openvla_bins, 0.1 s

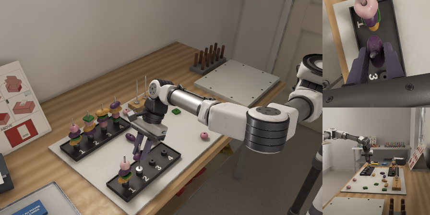R -70 150 997, -32 91 26, -76 -41 51, 24. Base. Camera 1643, 5 -81 -58

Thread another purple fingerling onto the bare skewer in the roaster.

127 135 133 128 128 128 50 128 128 128
